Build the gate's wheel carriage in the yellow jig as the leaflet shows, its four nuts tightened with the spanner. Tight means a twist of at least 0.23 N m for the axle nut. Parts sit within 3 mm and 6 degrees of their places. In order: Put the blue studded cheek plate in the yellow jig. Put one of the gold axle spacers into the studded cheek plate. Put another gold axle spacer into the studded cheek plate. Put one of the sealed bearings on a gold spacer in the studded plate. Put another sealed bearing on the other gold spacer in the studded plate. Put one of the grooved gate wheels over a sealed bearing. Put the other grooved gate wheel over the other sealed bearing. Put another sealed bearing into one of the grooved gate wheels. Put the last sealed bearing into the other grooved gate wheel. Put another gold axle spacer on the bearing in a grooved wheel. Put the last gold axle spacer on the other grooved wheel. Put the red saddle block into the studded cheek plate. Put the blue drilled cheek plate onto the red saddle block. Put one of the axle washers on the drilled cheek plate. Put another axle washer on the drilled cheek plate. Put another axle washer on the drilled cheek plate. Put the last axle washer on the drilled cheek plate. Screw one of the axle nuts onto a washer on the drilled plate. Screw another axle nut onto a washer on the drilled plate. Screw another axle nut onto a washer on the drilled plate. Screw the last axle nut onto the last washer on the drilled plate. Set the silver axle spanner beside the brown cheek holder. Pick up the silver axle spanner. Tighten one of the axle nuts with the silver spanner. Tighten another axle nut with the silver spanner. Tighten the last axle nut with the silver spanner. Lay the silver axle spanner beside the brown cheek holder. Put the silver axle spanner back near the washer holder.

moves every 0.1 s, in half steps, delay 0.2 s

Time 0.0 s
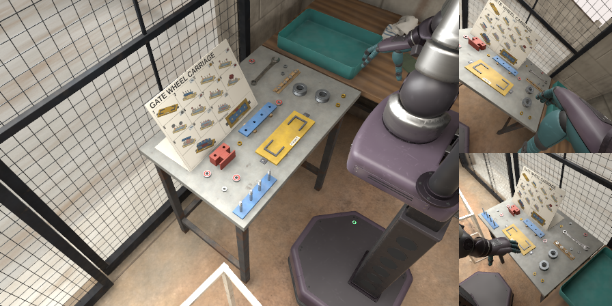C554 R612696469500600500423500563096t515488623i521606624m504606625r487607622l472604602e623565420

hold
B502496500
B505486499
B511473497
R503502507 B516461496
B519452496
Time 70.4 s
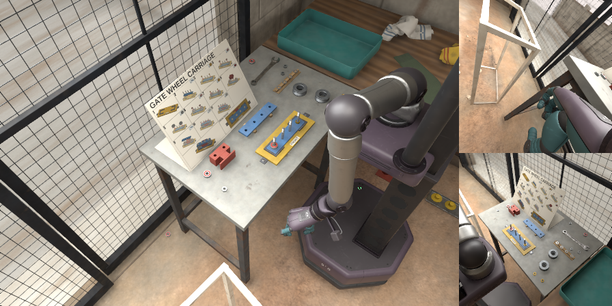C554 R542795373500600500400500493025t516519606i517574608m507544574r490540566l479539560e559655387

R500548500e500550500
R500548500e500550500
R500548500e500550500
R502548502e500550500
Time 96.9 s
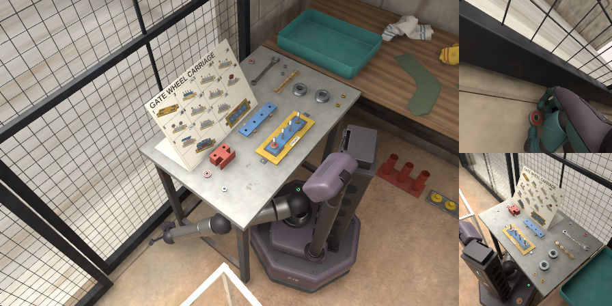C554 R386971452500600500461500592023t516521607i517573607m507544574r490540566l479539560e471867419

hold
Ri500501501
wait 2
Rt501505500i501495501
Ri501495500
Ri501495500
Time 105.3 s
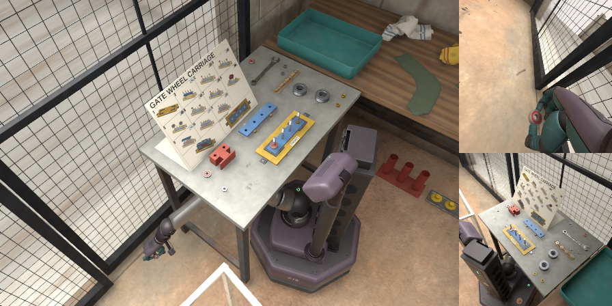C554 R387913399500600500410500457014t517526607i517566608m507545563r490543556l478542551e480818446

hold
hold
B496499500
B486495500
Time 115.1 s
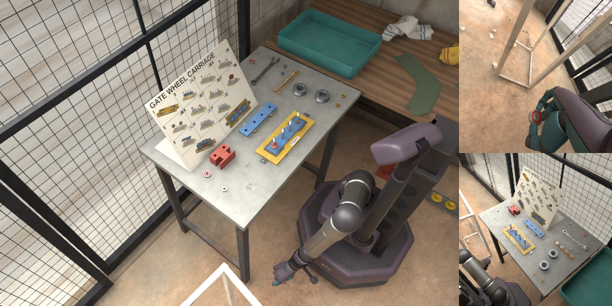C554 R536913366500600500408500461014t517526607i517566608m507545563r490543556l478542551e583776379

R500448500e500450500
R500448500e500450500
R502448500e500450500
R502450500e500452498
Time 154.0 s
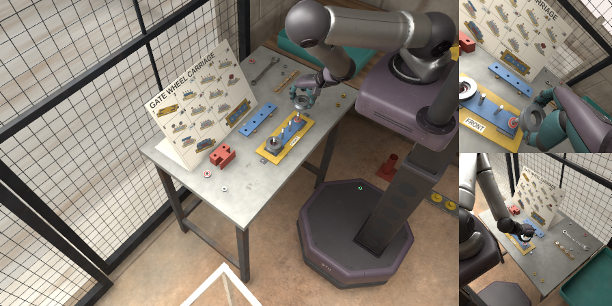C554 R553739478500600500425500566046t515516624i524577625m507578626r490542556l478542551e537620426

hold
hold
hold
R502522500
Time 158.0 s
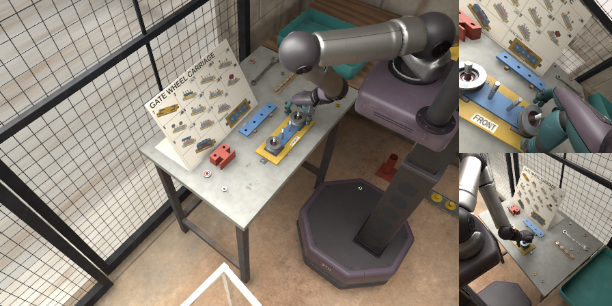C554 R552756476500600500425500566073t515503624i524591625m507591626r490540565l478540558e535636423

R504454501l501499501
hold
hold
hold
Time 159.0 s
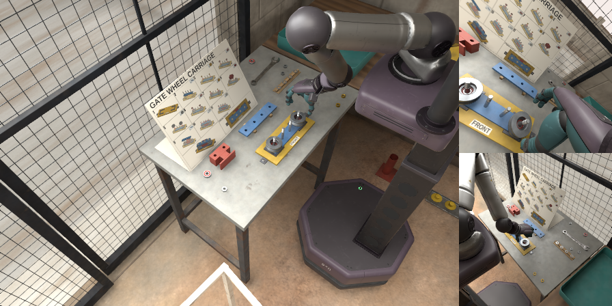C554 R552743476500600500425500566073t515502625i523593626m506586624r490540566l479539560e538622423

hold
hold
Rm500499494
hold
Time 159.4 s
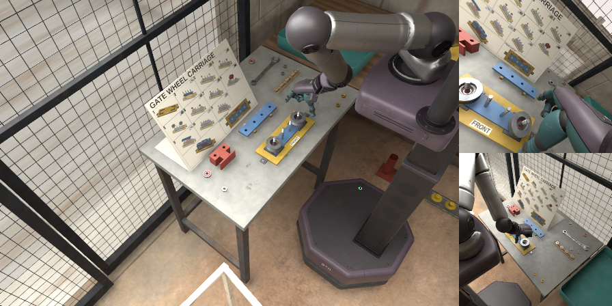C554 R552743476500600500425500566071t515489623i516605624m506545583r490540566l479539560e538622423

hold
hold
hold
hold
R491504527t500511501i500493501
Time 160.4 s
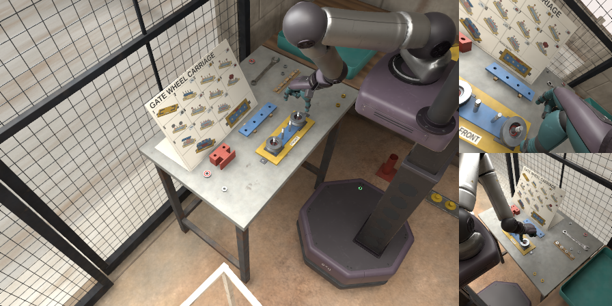C554 R549744484500600500424500566050t515502624i515592626m506543575r490540566l479539560e536623430

R454518624t501510489i501490485e502514598
R455518622t500505494i500496492e507514599
R455516622t500503498i501497497e510516593
R455516622500500502500t500502499i500500501e513518589
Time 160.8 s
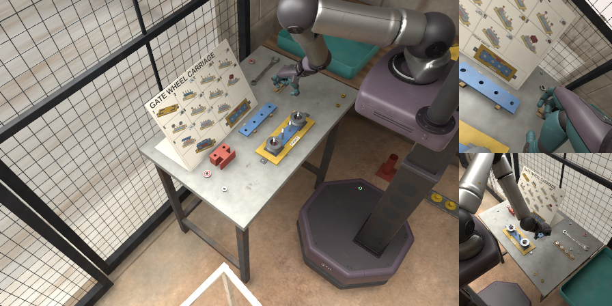C554 R540748505500600500424500566030t516516609i516579610m506543575r490540566l479539560e535625447

R455516622t501508499i501494499m501500498r500500498l500501498
R455518622t500502500i500496499m500500499r500500499l500500499
R455518622t500507499i501491497m500500497r500500498l500501498
R455518622t500496500i500501500m500500501r500500501l500500501e533530593
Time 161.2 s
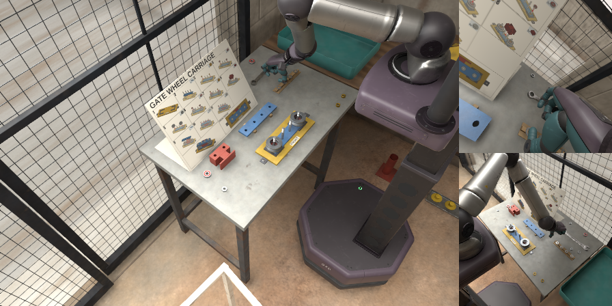C554 R532751526500600499424500565024t516521606i516576609m506543574r490540566l479539559e537627464

R455518622e535538589
R455518622t500495501e542540588
R453516622e548546589
R455516622i500501500e551554582
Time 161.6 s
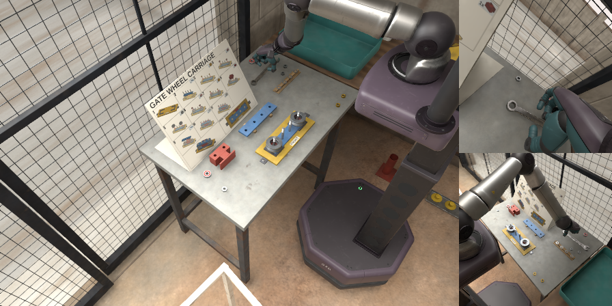C554 R523755547500600499424500565021t517521606i517573607m506543574r490540566l479539559e543632480

R459514611e543566566
R466512592
R478506555
R490504525
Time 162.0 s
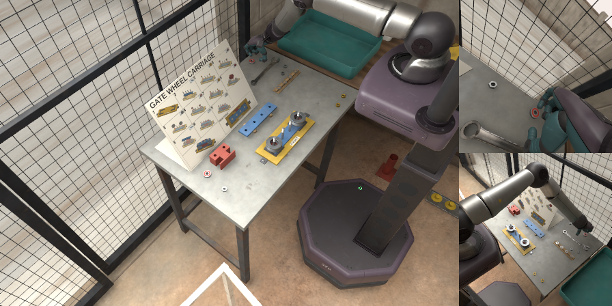C554 R515758568500600499424500566024t516520607i517574607m506543574r490540566l479539560e551641495

hold
R500498500
hold
hold
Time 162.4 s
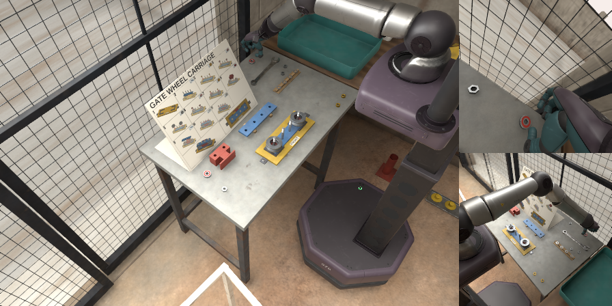C554 R512759575500600500424500566024t516520607i516575607m506543574r490540566l479539560e553647498

R502522498
R502544500
R504556501
R504548501
R502536498
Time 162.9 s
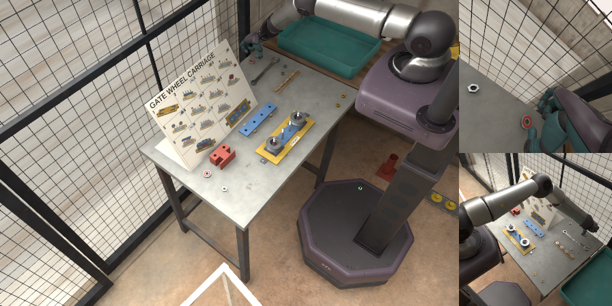C554 R512761575499600500424500565024t516520607i516575607m506543574r490540566l479539560e554650498

R502526498t500504500i500495500
R502514498
R502508498i500495500
Rt501503500i501495500
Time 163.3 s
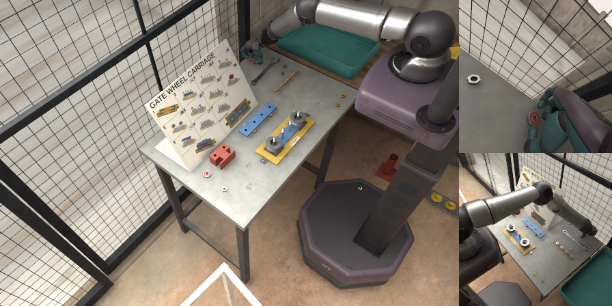C554 R512769575500600500424500565024t516520607i516574607m506543574r490540566l479539560e556657499

Ri501495500
Rt501503500i501495501
Rt500499500i499500500
Rt500504498i501495498m500500498r500500499l500500499
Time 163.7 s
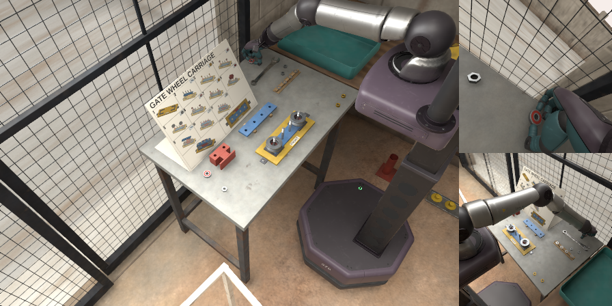C554 R512771575500600500424500565016t517524607i517568607m506543574r490540566l479539560e556658499

Rt501511496i502490495m500500497r500500497l500500497
R502496498t501515494i503486493m500500497l501500497
R502488498m500500497r500500497
R504478490500498498500t501516494i502485493m500500497r500500497l501501498
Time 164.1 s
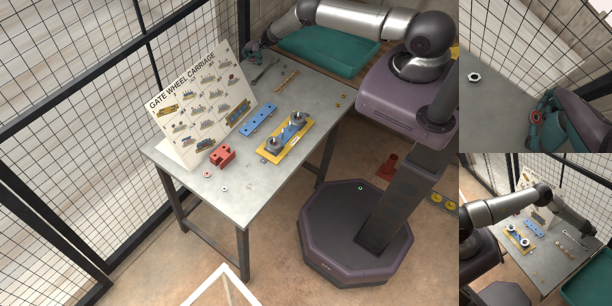C554 R512771575500600500424500565014t517525606i518565607m506543573r490540565l479539559e556658499

R508468475i502484493m500500497l500500498
R513462447500496500500m500500497r500500497l500500498
R520462416500496500500m500500497r499500497l500500498
R525466391500494500500
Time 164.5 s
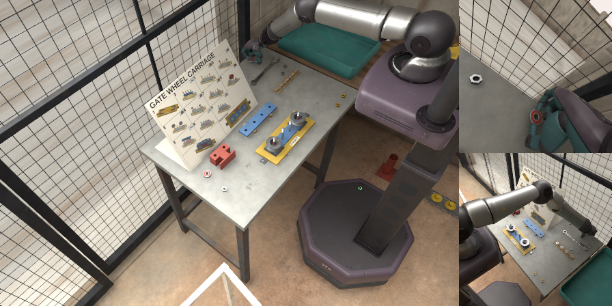C554 R513768574500600500424500565013t517526607i518566608m506543569r491540561l479540555e555654499

R530470375500494500500m500500497r500501497l500501498e448432426
R531474369500494500500e446444412
R533474370500492500500e449458406
R533476370m500501498r499501499l500501499
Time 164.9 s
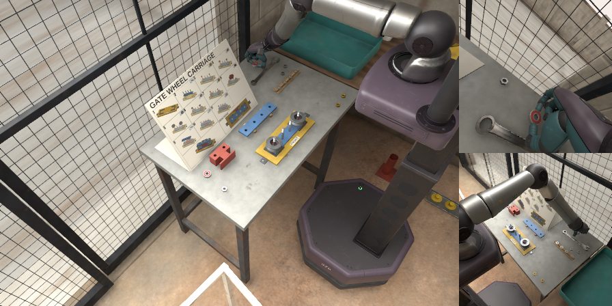C554 R516762558500600500422500563013t517526607i518566608m506543566r490540558l479540553e548640491

R533476370500492500500
R531476369
R529476369498492500500m500501500r500502499e472472402
R527476367498492498500e478472401
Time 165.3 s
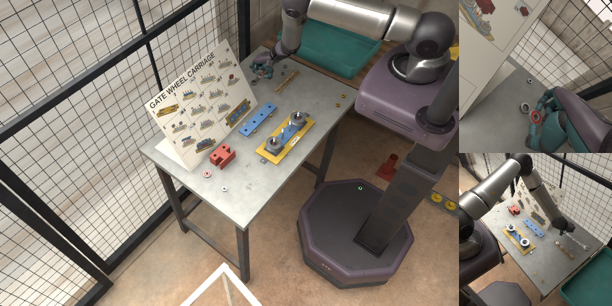C554 R521758535500600501420499560014t517526607i518566608m506544563r490541556l478541552e540633474

R523474368498492498500e485470400
R519474367500492500500e491470399
R514472369500492500500e496468392
R512472368500492500500e503468389
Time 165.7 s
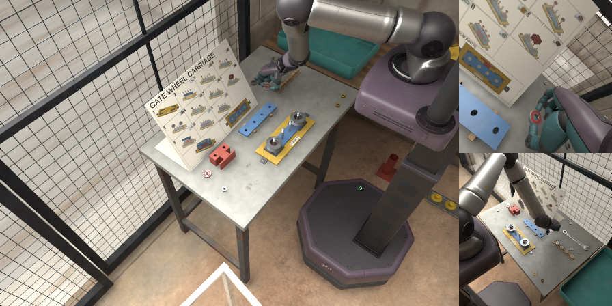C554 R526754512500600500417500556014t517526607i518566608m506545563r490543556l478542551e535628456

R509470368498492500500e511466388
R507472367498492500500
R503470367498490500500
R500470368500490500500
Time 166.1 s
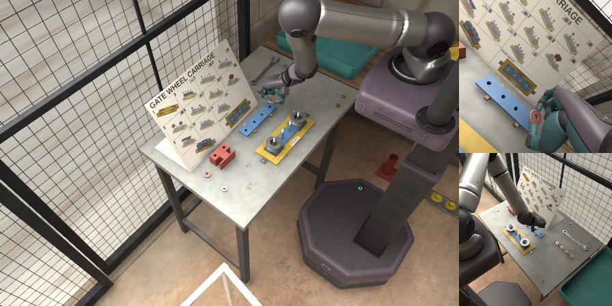C554 R527749489500600501415500552014t517526607i518566608m506545563r490543556l478542551e536622437

R498470368500490500500
R497478374500492500500e550468389
R497492388500492500500e546484398
R499508413e534504419
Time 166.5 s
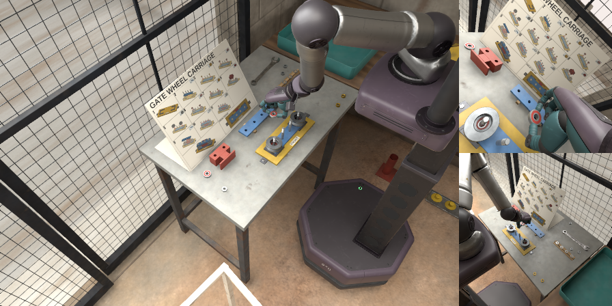C554 R527744466500600500412500547014t517526607i518566608m506545563r490543556l478542551e541615417

R500520439498496500500e520518445
R502520466e509520469
Re505514485
R501504496
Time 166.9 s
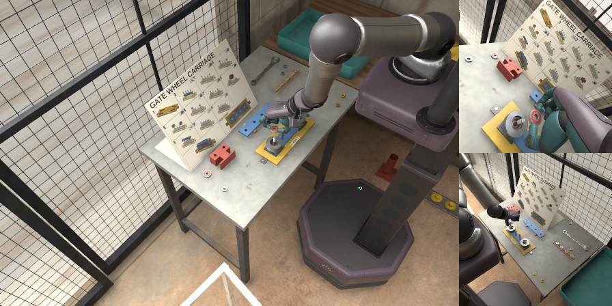C554 R526744451500600501410500544014t517526607i518566608m506545563r490543556l478542551e548614402

hold
hold
hold
R502512500
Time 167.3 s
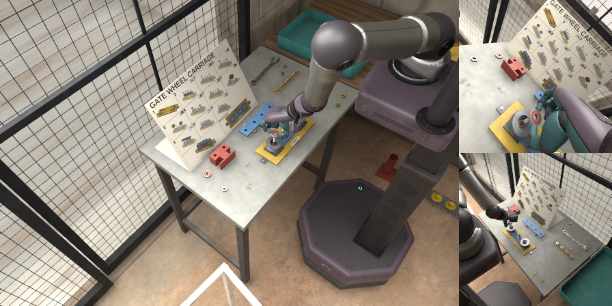C554 R526746448500600500410500544014t517526607i518566608m506545563r490543556l478542551e548616400

R502522500502498500500
R504526501
R504520501
R504514503
R502512502
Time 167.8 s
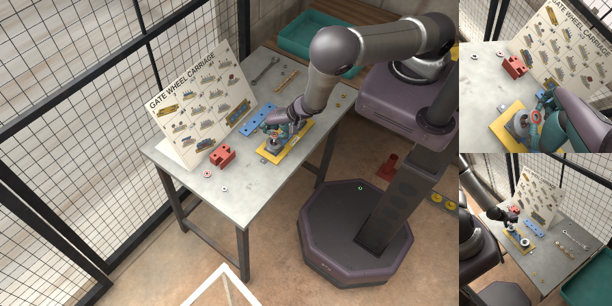C554 R526749448500600500410500543014t517526607i518566608m506545563r490543556l478542551e547619400

hold
R502504500t502511496i502488494
Rt501503500i501495498
R502500500t500498501i500501500
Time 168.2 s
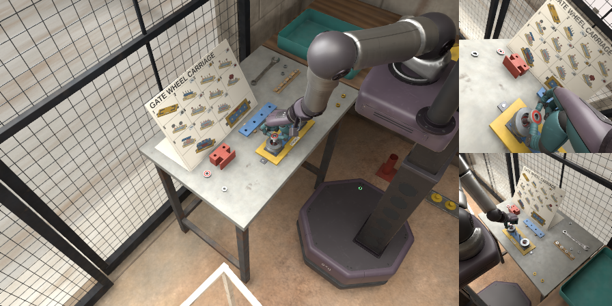C554 R526751448500600501410500543013t517527605i518565608m506545563r490543556l478542551e547622400

R502492500t499496501i500503500
R502484500t499494501i500504500
R502478500t499493501i499507499m500499505r500498504l500499501
R504476499t500503500i499495500m500498511r500497510l501497508
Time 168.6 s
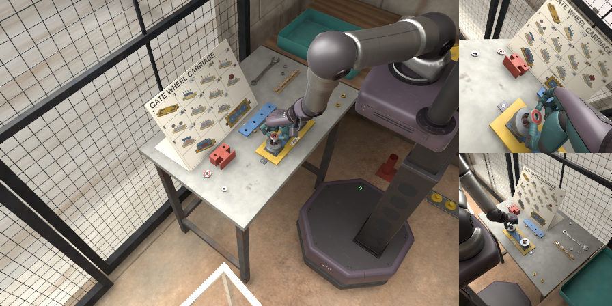C554 R527751448500600501410500543016t517525606i518567608m506545563r490543556l478542551e547622400

Rt501508500i500495500l501498508
Rt501511499i500495500m500500506
R502498500t501503499i501495499r500500502
Ri500496500
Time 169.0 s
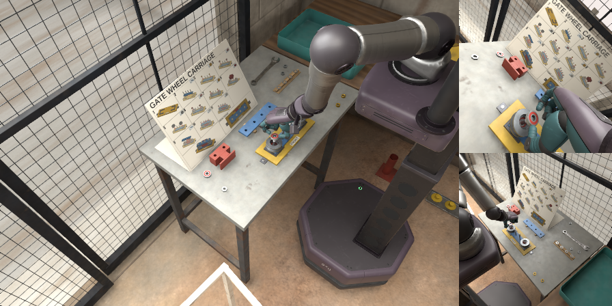C554 R527748448500600501410500543015t517524607i517567608m506543572r490540564l479539558e548618400

Rt500499500
Rt500502500
hold
Rt500503499i501496498r500500499
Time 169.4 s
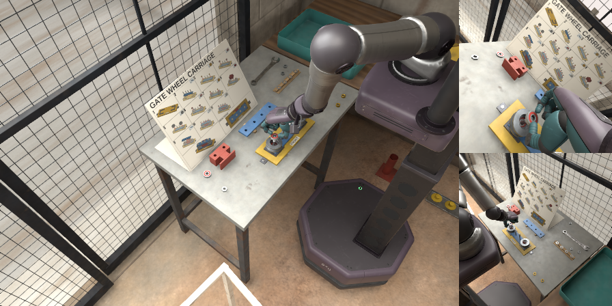C554 R527748448500600501410500543010t518528606i518563608m506543574r490540566l479539559e548618400

Rt500502500i500499500r500500501
Rt500503498i501496498m500500499r500500499l500500499
R502502500t500501500i500502500m500500501r500500501l500499500
R502506500m500500501
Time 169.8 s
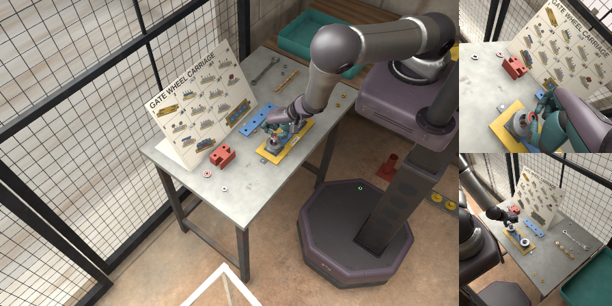C554 R527748448500600501410500543006t518532606i518561608m506543574r490540566l479539559e548618400

R502510500m500500501l500500501
R502512500500502502500
R504512501
R504514501r500500499
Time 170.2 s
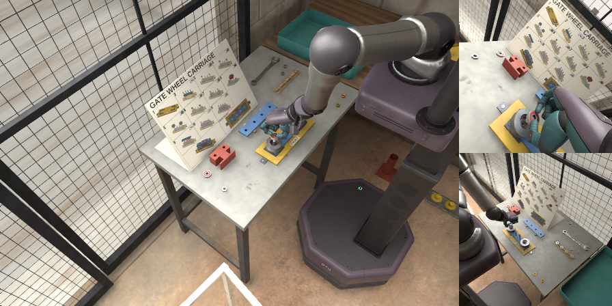C554 R527749448500600501410500543005t518532606i518562607m506543575r490540567l478539560e547619400

R504518503i499500501
R502520502i499501501
R504522501t500502501i500498501m500500499r500500499l501500499
R504524501t500505500i500496500m500500497r500500497l501500497
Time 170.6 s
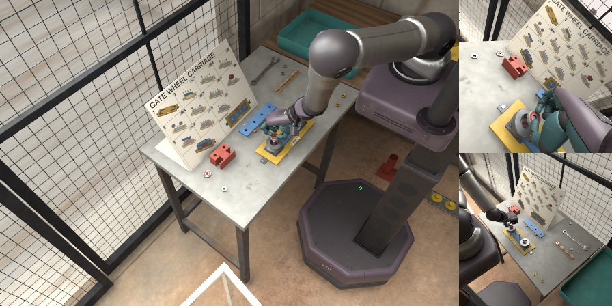C554 R526750448499600500410499544005t518533605i518562606m506543575r490540566l478539560e547620400

R504526501t501507498i501494499
R506528501t501506499m500500497r500500497l501500497
R506528501t501501502i500497501m500500497r500500497l501500497
R506528501t500497505i499501503m500500497
